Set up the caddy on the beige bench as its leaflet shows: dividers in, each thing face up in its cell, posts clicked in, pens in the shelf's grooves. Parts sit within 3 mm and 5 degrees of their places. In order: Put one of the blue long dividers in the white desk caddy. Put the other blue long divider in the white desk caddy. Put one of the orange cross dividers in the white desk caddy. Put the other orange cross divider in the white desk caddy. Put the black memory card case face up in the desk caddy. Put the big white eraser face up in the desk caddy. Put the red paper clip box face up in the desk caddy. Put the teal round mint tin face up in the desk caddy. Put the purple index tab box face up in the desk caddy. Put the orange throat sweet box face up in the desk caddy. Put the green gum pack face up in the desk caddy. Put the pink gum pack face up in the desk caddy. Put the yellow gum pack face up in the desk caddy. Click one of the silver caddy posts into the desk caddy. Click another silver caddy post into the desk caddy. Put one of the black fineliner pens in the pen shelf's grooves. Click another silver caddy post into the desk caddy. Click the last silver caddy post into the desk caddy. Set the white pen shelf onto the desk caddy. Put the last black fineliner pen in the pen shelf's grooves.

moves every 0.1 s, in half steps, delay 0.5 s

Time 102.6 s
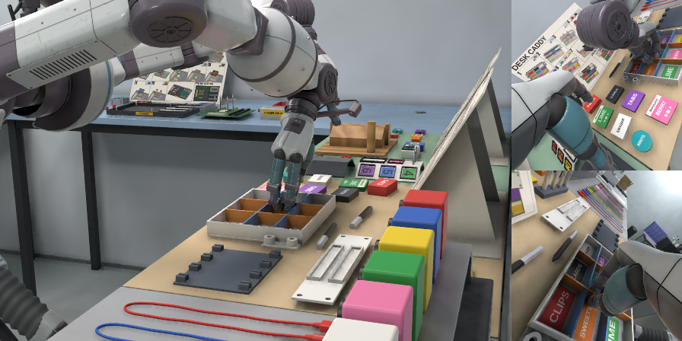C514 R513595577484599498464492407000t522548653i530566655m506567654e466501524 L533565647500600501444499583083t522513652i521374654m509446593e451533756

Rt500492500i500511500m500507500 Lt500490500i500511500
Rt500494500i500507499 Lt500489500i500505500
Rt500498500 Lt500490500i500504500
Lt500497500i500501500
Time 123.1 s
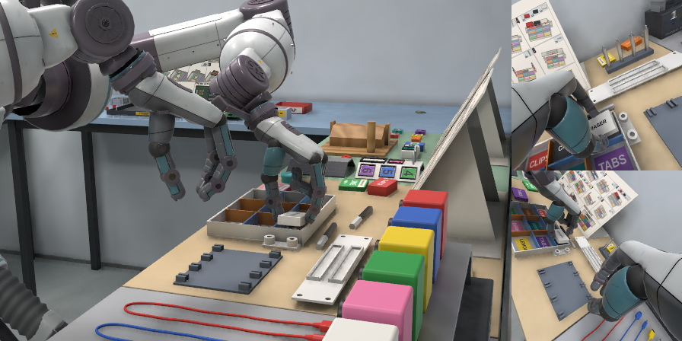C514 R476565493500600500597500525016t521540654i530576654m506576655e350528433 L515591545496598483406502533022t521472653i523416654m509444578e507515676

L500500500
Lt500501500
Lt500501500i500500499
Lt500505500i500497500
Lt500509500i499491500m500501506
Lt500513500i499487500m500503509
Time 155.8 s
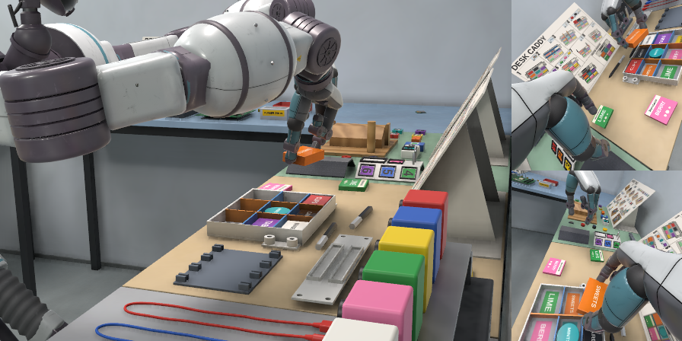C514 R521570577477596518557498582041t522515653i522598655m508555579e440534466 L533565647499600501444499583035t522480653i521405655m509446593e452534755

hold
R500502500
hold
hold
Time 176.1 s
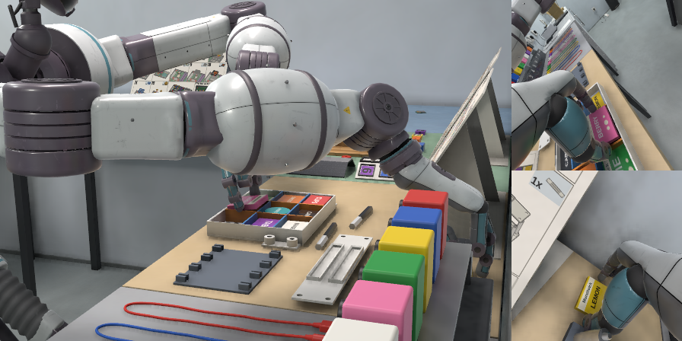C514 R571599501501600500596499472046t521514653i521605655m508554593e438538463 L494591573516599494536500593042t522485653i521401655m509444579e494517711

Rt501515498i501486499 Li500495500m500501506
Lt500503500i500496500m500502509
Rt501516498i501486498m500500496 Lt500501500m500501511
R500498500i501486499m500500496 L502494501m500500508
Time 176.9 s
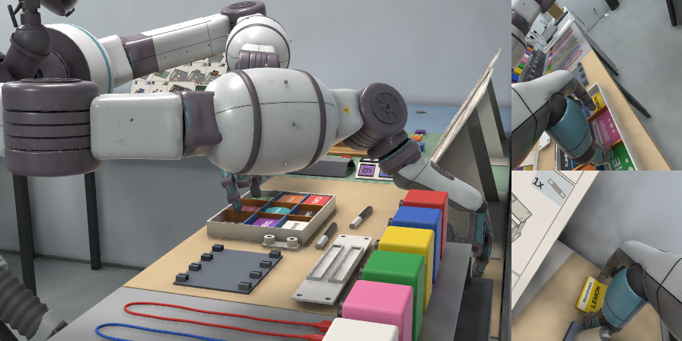C514 R570598501501600500596499472041t521516653i521600655m508554589e437538463 L493591573516599494536500593049t522490653i521394655m509446585e494517711

R496398505498502499500 L542458584501470506500e446510579
R487396510499508502500m500501497 L551466595501466506500
R468402523497518500500e493440502 L554468598502464507500
R446424539496532502500 L553466597501464506500
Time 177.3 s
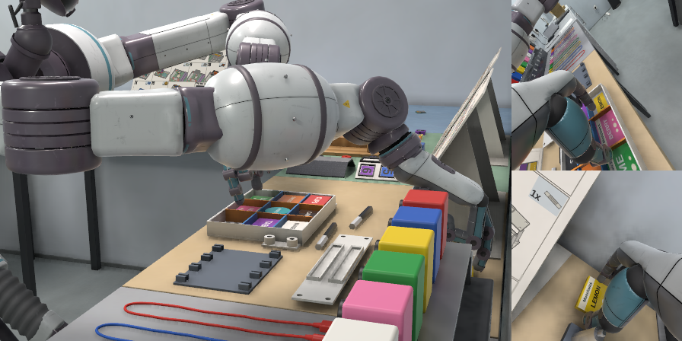C514 R571595500501600500596499472040t521517653i521601655m508554583e437537463 L495587574515599495533499594050t521490653i521394655m509446592e493516712

R422454551495544504500 L550466597501464506500
R411482563494552505500 L551468598501464506500
R407498565494554505500e513462522 L554468598500462507500
R408502566494554508500e520462530 L554468598500462507500
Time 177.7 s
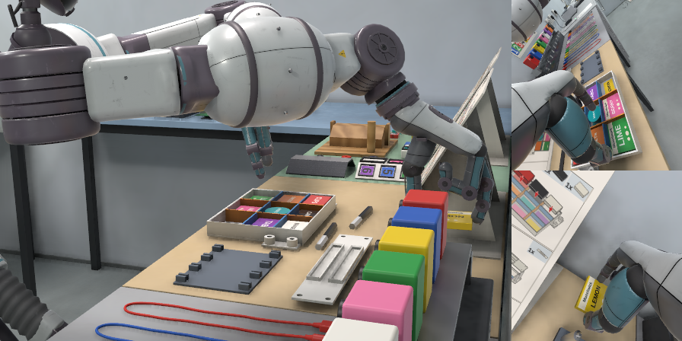C514 R569576502502600500595498469040t521517653i521601655m508555580e437528463 L503579591513599498513500599050t521490653i521394655m509446593e483517726

R407502565496556509500e528472536 L553468599501464506500
R405502567496556509500e531464543 L554466598501464506500
R405504567496556509500e526436552 L554470598499464504500
R407500565496554509500e521404566 L552470594499464504500
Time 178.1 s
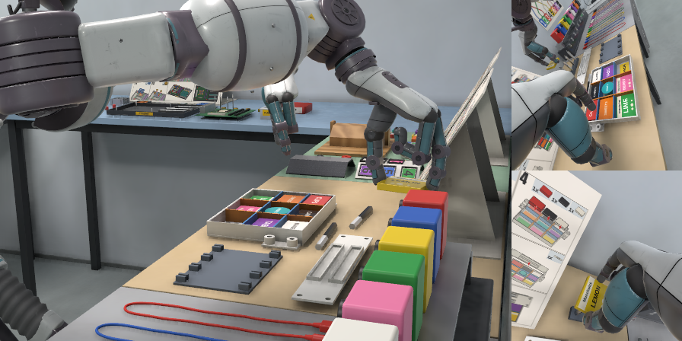C514 R553567512500600496581497441041t521517653i521601655m508555579e435519464 L514572611508600501488500599050t521490653i521394655m509446593e470520740

R407498565497554510500e517394575 L544480588499468504500
R405498564497556510500e513406572 L536494569500476503500
R406498562499556512500e511416573 L521516538500486500500
R406502562499556512500e511438563 L510526513500494500500
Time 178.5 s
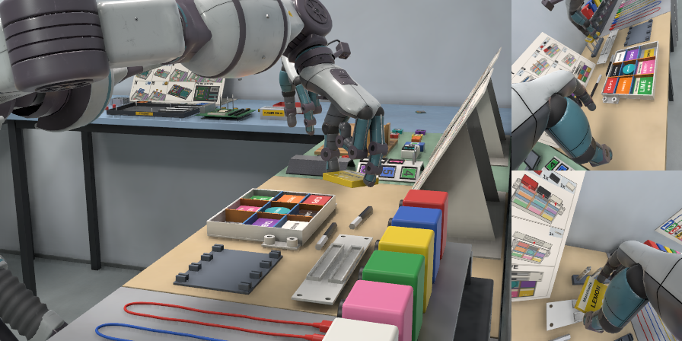C514 R534568525496600495553498415041t521517653i521601655m508555579e439513469 L525565630503600501463500593050t521490653i521394655m509446593e459526750

R406502562502556511500e506440562
R410514560502554511500e507458550
R417534555503550510500e515486536
R432562544501540508500e526520519
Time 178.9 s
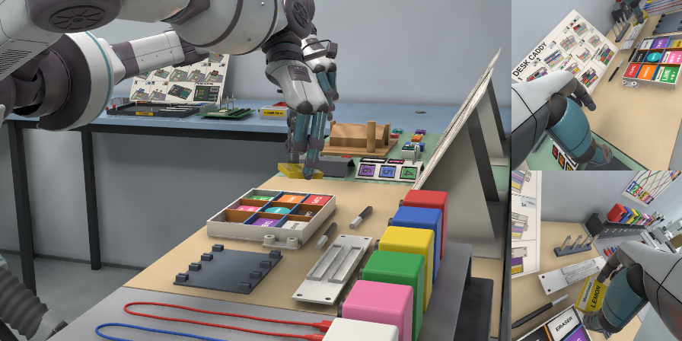C514 R515567538490599496518498402041t521517653i521601655m508555579e441494481 L533562646500600500445500584050t521490653i521394655m509446593e452530755

R457582528502526507500e530536513
R480582513501514506500 L501502498
R494566505
R499538502
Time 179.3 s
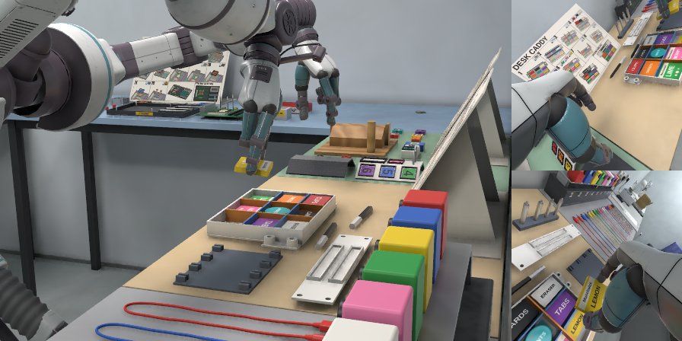C514 R496569551485599502481499402041t521517653i521601655m508555579e442481493 L534565647500600500444500583050t521490653i521394655m509446593e451532756

R497518500
hold
hold
hold
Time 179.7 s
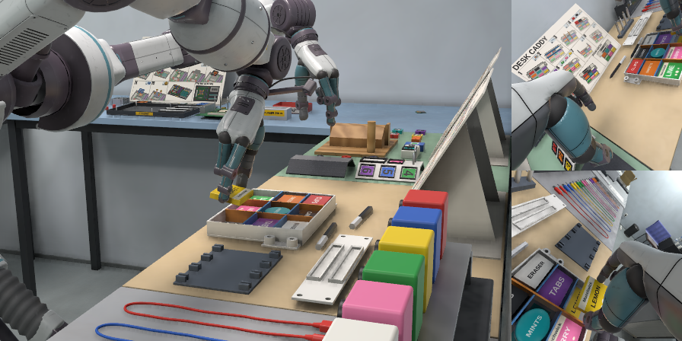C514 R489584556482598505465498406041t521517653i521601655m508555579e447487496 L534565647500600500444500583050t521490653i521394655m509446593e451532756

R501508498
R500514497
R500518497
R501516498
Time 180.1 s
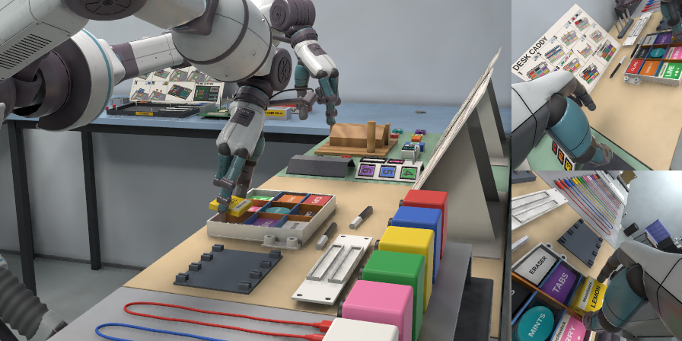C514 R488587556482598505465498406041t521517653i521601655m508555579e449489496 L534565647500600500444500583050t521490653i521394655m509446593e451532756

R504512498
R504508498
hold
hold
hold
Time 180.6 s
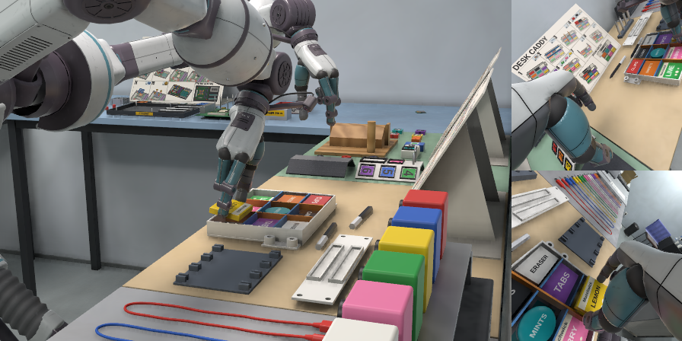C514 R488590556482598505465498406041t521517653i521601655m508555579e450491495 L534565647500600500444500583050t521490653i521394655m509446593e451532756

R500500500t501507500i501493500
Rt501500500i500499500
Rt500499500i500501500
hold
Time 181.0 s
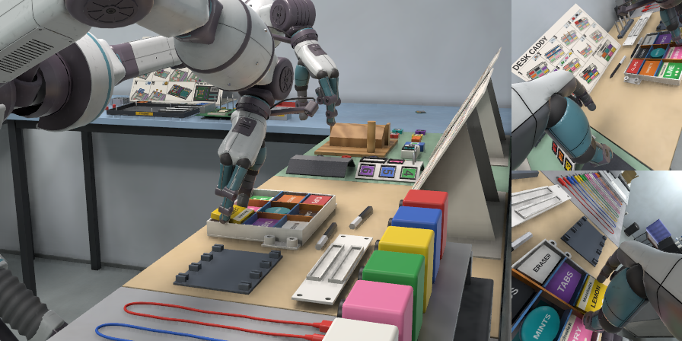C514 R489592555482598505465498406041t521517653i521601655m508555579e450492495 L534565647500600500444500583050t521490653i521394655m509446593e451532756

Rt499500500i500501500
Rt500499500i500501500
Rt500495500i500505500m500500501
Rt500495500i500504500m500499506
Ri500502500m500498509
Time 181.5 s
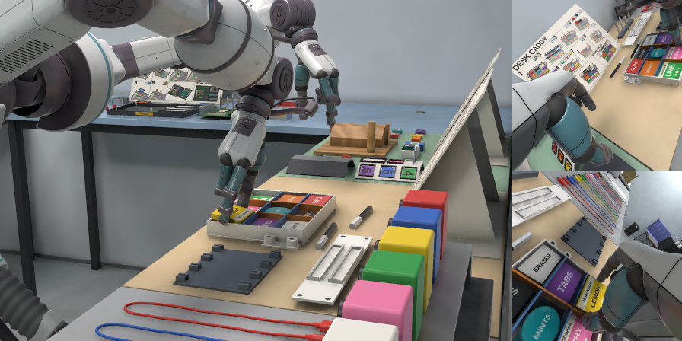C514 R489592555482598505465498406043t522515653i521602655m508555579e450492495 L534565647500600500444500583050t521490653i521394655m509446593e451532756

Rm500498509
R500492500m500500507
R500476500m500501505
R500464500
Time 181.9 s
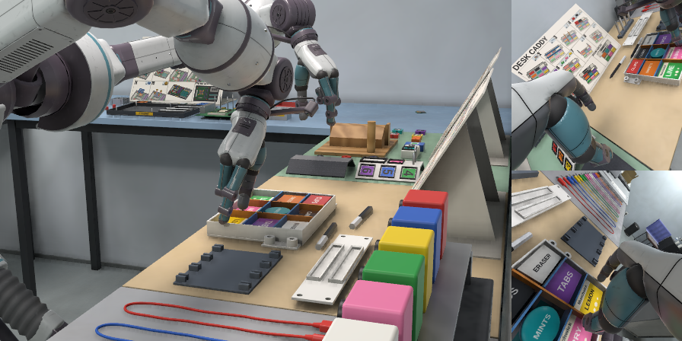C514 R489592555482598505465498406047t521513653i521605655m508555580e450492495 L534565647500600500444500583050t521490653i521394655m509446593e451532756

R500462500
R500474500
R500488500
hold
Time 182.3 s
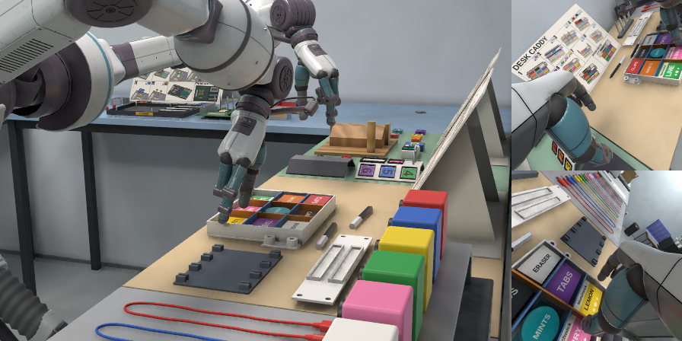C514 R489591555482598505465498406049t521510653i521606655m508553590e450492495 L534565647500600500444500583050t521490653i521394655m509446593e451532756

hold
hold
hold
Rt500497500i500503500
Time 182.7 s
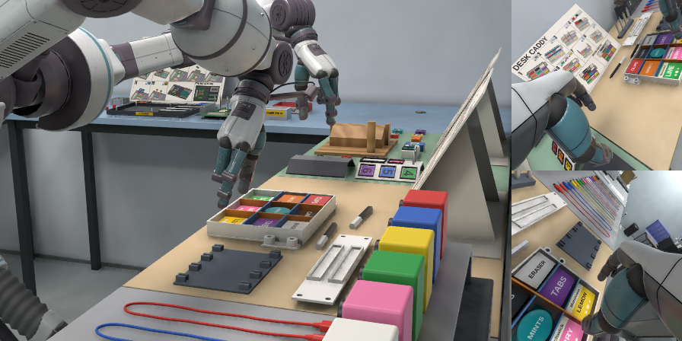C514 R489584555482598505465498406050t521510653i521606655m508554592e448489495 L534565647500600500444500583050t521490653i521394655m509446593e451532756

Rt500490501i500511500
Rt500483500i500519499
Rt500482499i500519498
Rt500485498i500513498
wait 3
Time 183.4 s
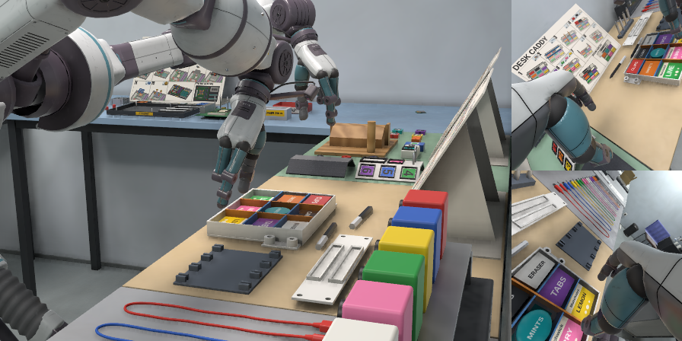C514 R489584555482598505465498406055t521507653i521610655m508554592e448488495 L534565647500600500444500583050t521490653i521394655m509446593e451532756

R503484500t500501501i500498501
R504468498500498500500t500505501i500495501
R517448488498492499500t500508501i500492501e482468501
R531440476498484496500t500511501i500490500
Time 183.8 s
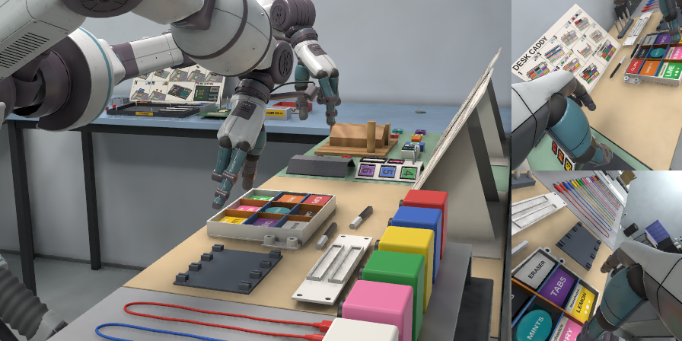C514 R489584555482598505465498406084t521487652i521629653m508554592e448488495 L534565647500600500444500583050t521490653i521394655m509446593e451532756

R557452457498474496500t500512501i500490500
R577476443498464493500i500490500
R589496434498460493500i500490500e490508477
R590500433499458492500t500502498i500489497e486506475
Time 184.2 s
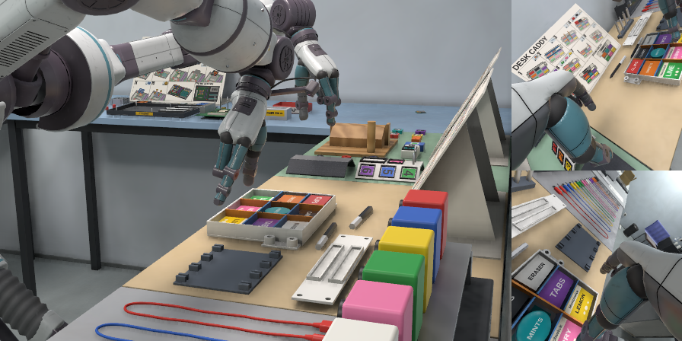C514 R489581555482598505466498406083t521487652i521626654m508554592e447487495 L534565647500600500444500583050t521490653i521394655m509446593e451532756

R590500433498458489500t500505499i501489491e484508471
R589500431498456489500t500508500i502489486e483512465
R589502431500456490500t501509499i503491484e483514465
R590502430501456488500t501510493i503491489e482514464
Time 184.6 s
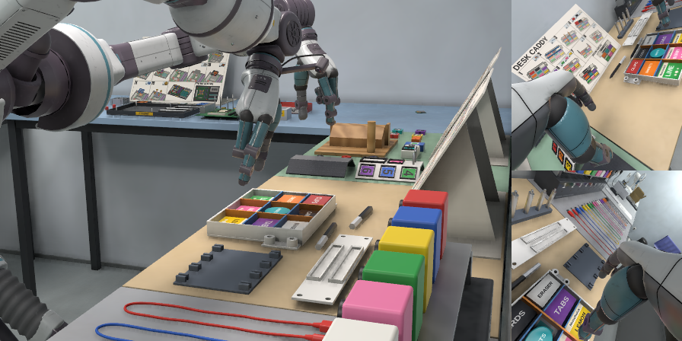C514 R499572547483599501482498402061t521502655i521613654m508554592e444484493 L534565647500600500444500583050t521490653i521394655m509446593e451532756

R591502431501458488500t502511486i502491495e479522457
R590502430501458488500t502511481i501490499e485552444
R589502431503458490500t501509486i500495500
R587506430504458488500t500509493i500495500
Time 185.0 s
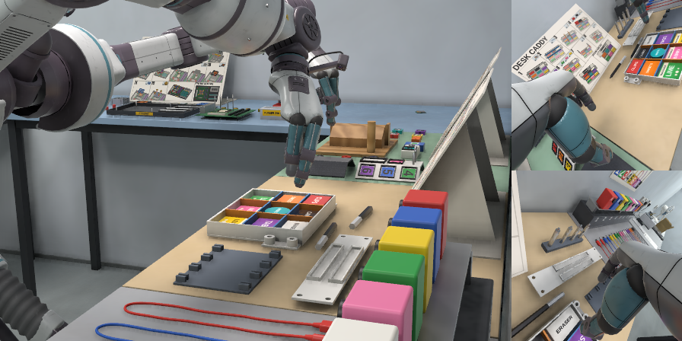C514 R518572534488599496511498401049t521507653i523597646m508554592e441486488 L534565647500600500444500583050t521490653i521394655m509446593e451532756

R578514439503462490500t500510498
R560530453503470492500e492536471
R535538473502482494500t500504500e496526482
R516538489t500502500e498520489
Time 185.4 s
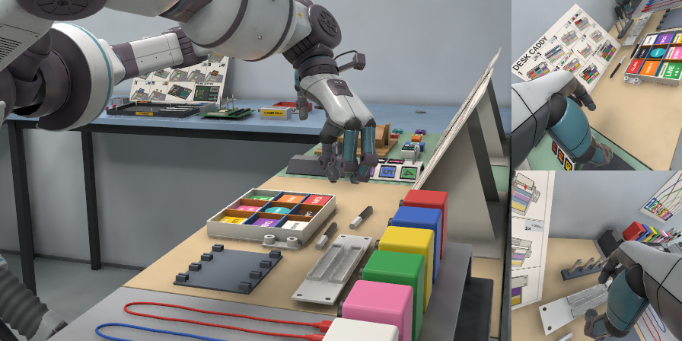C514 R536571520495600495539497408029t524521641i525586635m508554592e438491480 L534565647500600500444500583050t521490653i521394655m509446593e451532756

R503524500501498496500t500502500e499510494
Rt500499499i500499499e500504497
R500500500t501502499i501496499m500500499
Rt500500499i500499500m500500501
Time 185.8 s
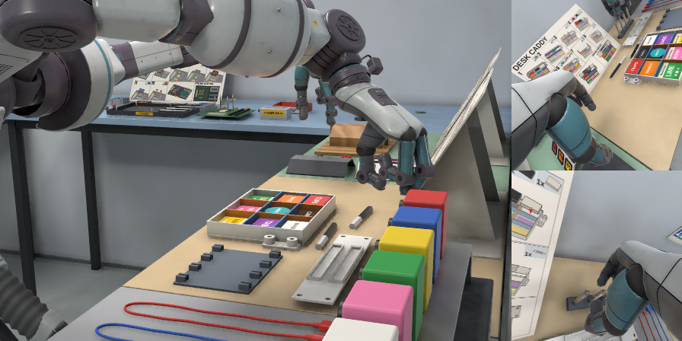C514 R551574508500600496561497421016t524532634i526581635m508554592e437500472 L534565647500600500444500583050t521490653i521394655m509446593e451532756

Rt500502499i500498499m500500499
Rt500501500i500502500m500500501
R500502500
R500510503t500500501i500502501
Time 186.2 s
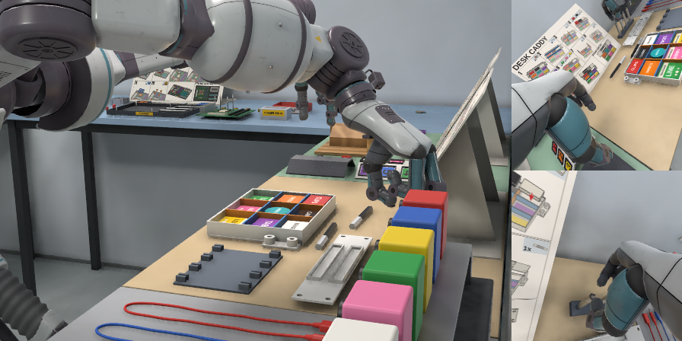C514 R554579506502600497564496423013t524534634i526581635m508554592e436502471 L534565647500600500444500583050t521490653i521394655m509446593e451532756

R501520506
R501532506502500501500
R500536503
R500532500
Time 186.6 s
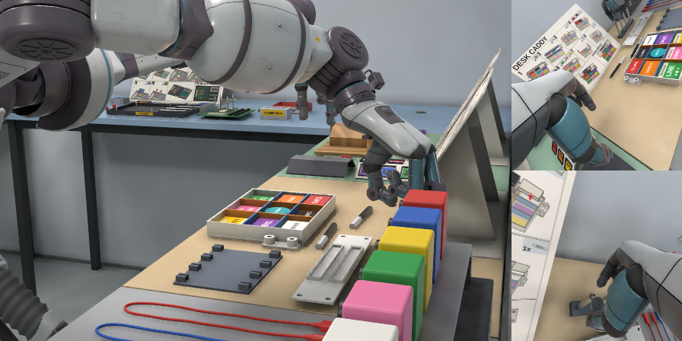C514 R554579506502600497564496423011t524536633i526579634m508554592e436502471 L534565647500600500444500583050t521490653i521394655m509446593e451532756

R500522500
hold
hold
R500500500
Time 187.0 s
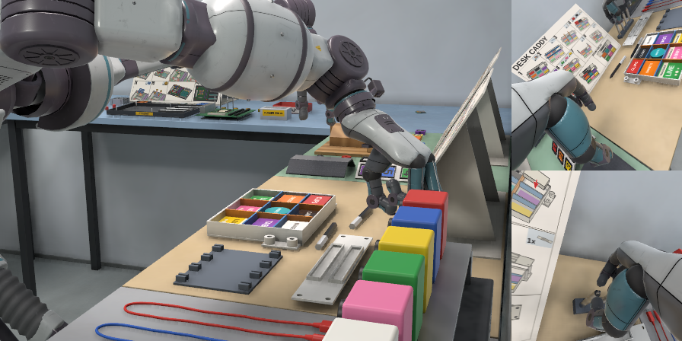C514 R554584507502600498564497423011t524536633i526581635m508554593e437504471 L534565647500600500444500583050t521490653i521394655m509446593e451532756

hold
hold
Rt500504500i500497500
Rt500505500i500495500
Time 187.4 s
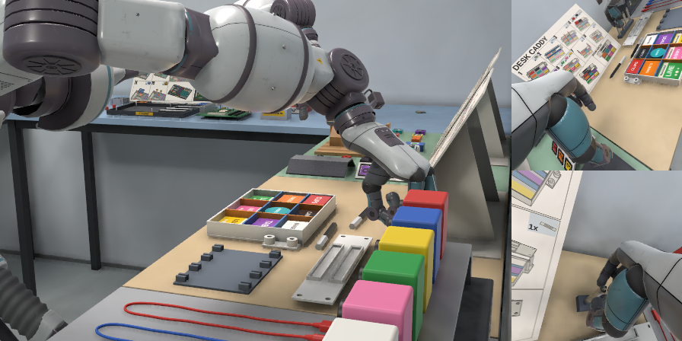C514 R554588507502600498564497423011t524536633i526581635m508554593e438507471 L534565647500600500444500583050t521490653i521394655m509446593e451532756

hold
Rt500503500i501495500
Ri501495500
Rt500502500i501495500
Rt500503500i500495500
Rt500500499i500499499
Rt500503498i500497498m500500498
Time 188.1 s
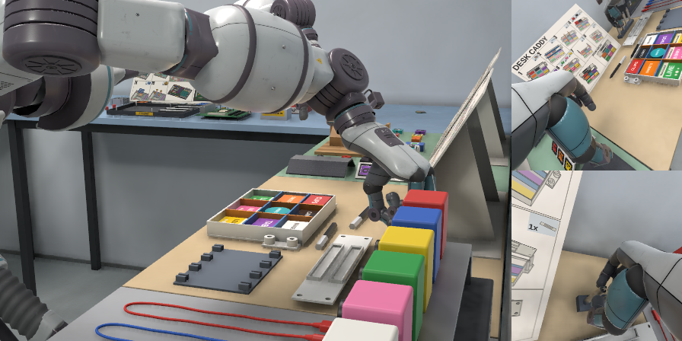C514 R554588507502600498564497423005t524540633i526577635m508554593e438507471 L534565647500600500444500583050t521490653i521394655m509446593e451532756

Rt501506496i501494496m500499496
R500494500t501507497
R500484500t501508497i501492497m500500496e499488504
R500472500m500500496e496480505
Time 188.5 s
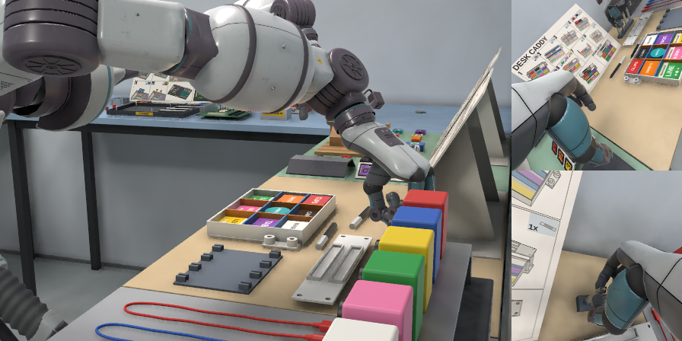C514 R554588507502600498564497423001t524542634i527572636m508554593e438507471 L534565647500600500444500583050t521490653i521394655m509446593e451532756

R499464502m500500496
R488460509500496500500m500500496
R468466519500488500500m500500496
R443474533500480500500e459478472
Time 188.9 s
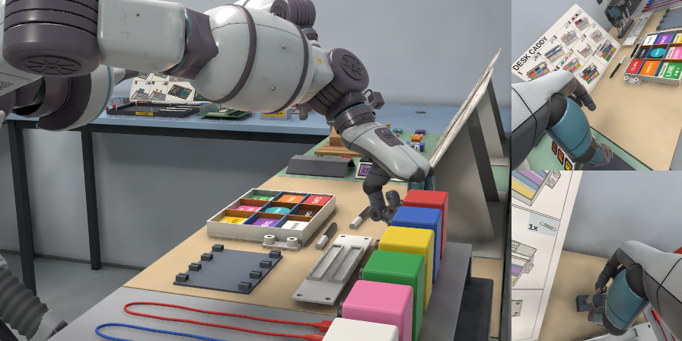C514 R554588507502600498564497423000t524542632i527571635m509554590e438507471 L534565647500600500444500583050t521490653i521394655m509446593e451532756

R422484544500472500500m500500496e447478463
R411488553500466500500e443482460
R405492557500464500500e444488461
R405494557500464503500m500502498e447514453
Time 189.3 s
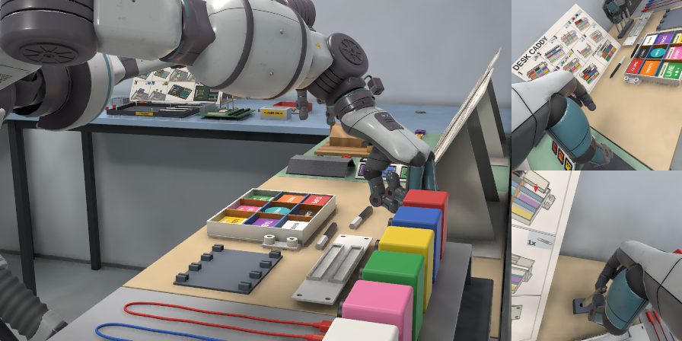C514 R553581508502600498564497424000t524543632i527570635m509554585e437503471 L534565647500600500444500583050t521490653i521394655m509446593e451532756

R407496555500464503500e451532451
R416504549503468502500e455526459
R428514543503472502500
R449524532502480501500
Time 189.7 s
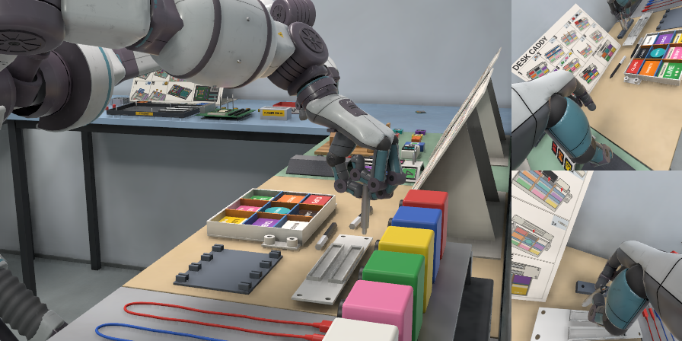C514 R539577516503600497577496436000t524543632i527570635m509554580e427499464 L534565647500600500444500583050t521490653i521394655m509446593e451532756

R472532517
R491530506
hold
hold
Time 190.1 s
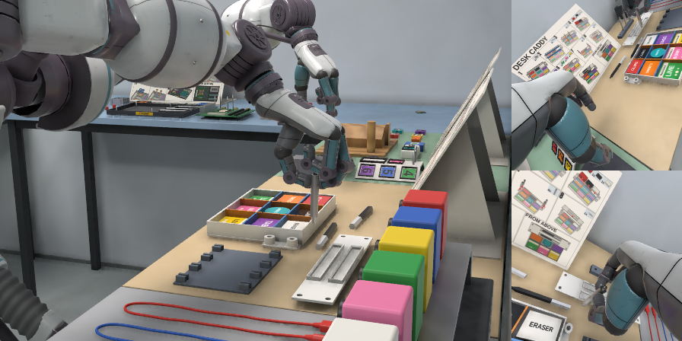C514 R519577528504600498591496459000t524543632i527570635m509556578e415503454 L534565647500600500444500583050t521490653i521394655m509446593e451532756

R500500500
R500500500
hold
R501506498500500497500
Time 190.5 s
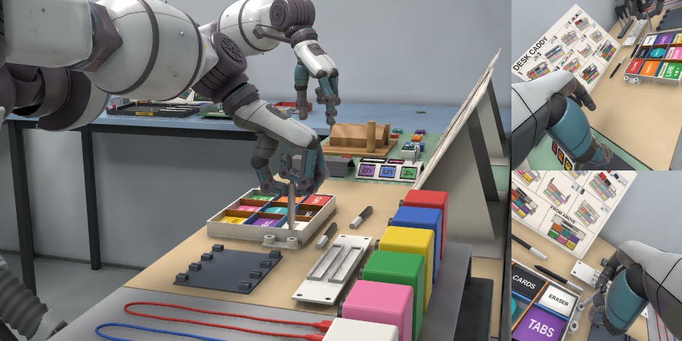C514 R513582532504600498594496465000t524543632i527570635m509556578e414505453 L534565647500600500444500583050t521490653i521394655m509446593e451532756

R500512500498500493500
R498516499
R498514499
R500514500498500499500
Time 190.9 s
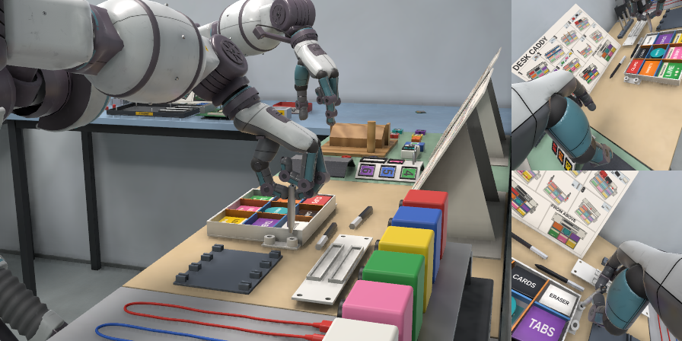C514 R514582531503600499593497465000t524543632i527570635m509556578e414506453 L534565647500600500444500583050t521490653i521394655m509446593e451532756

R500512500
R500508500
hold
hold
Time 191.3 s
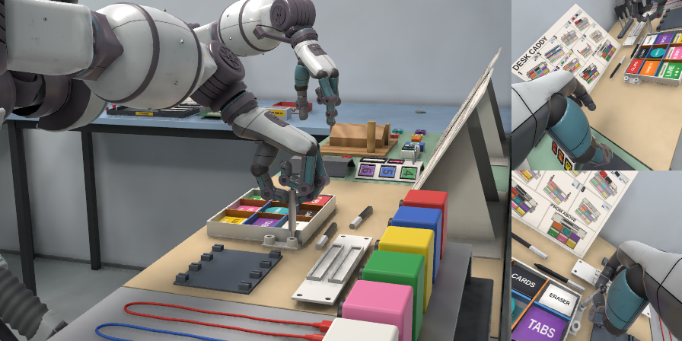C514 R514584531506600498593494465000t524543632i527570635m509556578e415507452 L534565647500600500444500583050t521490653i521394655m509446593e451532756

hold
Rt502511496i502489494e499492502
R500502500t502512495
Rt502513495i502487493
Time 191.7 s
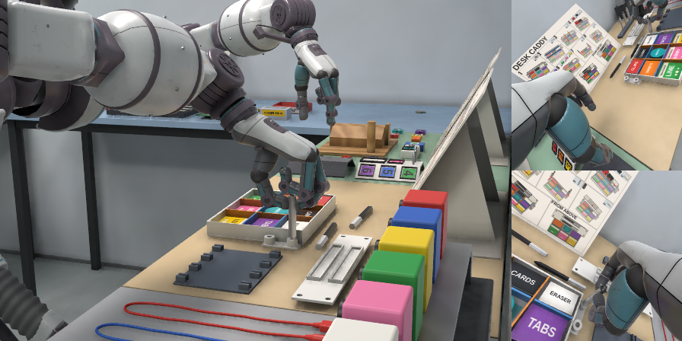C514 R514587531507600497593493465000t524543632i527570635m509556578e415509452 L534565647500600500444500583050t521490653i521394655m509446593e451532756

R500504500
R500508500
R500514500i503487493
R500520500
R500524500
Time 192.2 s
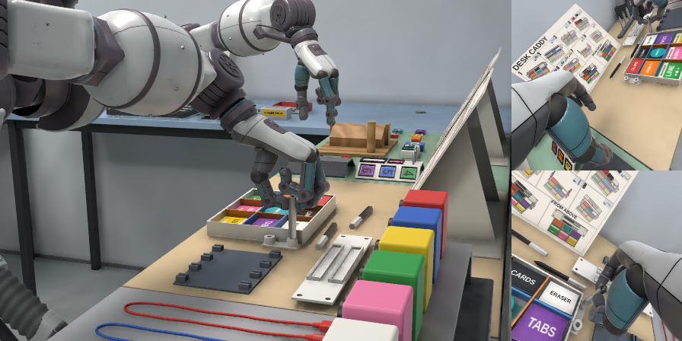C514 R514587531507600497593493465000t524543633i527570635m509556578e415508453 L534565647500600500444500583050t521490653i521394655m509446593e451532756

R500524500
hold
hold
R500514500
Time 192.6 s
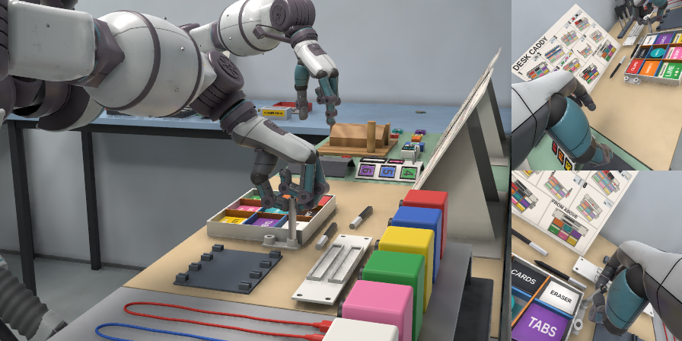C514 R514587531507600497593493465000t524543632i527570635m509556578e415508452 L534565647500600500444500583050t521490653i521394655m509446593e451532756

R500504500
R500496500
R500490500
R500490500
hold
